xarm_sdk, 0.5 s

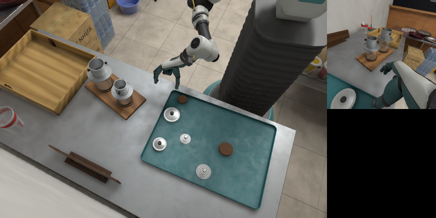R 351 -486 93, 44 -6 -90, -14 -99 0, 80, tips 15 -1 125, 24 94 126, 6 94 125, -10 40 66, -21 40 59. Base. Camera 902 -380 943, -44 -10 -89, -21 98 0
arm.set_servo_cartesian([350.9, -486.5, 93.0, 180.0, -26.4, -8.3])
arm.set_gripper_position(711)
arm.move_thumb(14.8, -1.2, 124.6)
arm.move_index(23.8, 93.8, 125.5)
arm.move_middle(6.3, 94.5, 125.2)
arm.move_ring(-9.8, 40.0, 65.8)
arm.move_little(-21.1, 39.5, 59.4)
base.move(0.0, 0.0, 0.0)

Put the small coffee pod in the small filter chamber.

arm.set_servo_cartesian([334.7, -409.0, 55.9, 179.8, -32.9, 2.8])
arm.set_gripper_position(717)
arm.move_thumb(14.8, -1.1, 124.6)
arm.move_middle(6.3, 94.7, 125.2)
arm.move_ring(-9.8, 39.9, 65.7)
arm.move_little(-20.8, 39.6, 59.5)
base.move(0.0, 0.1, 0.0)
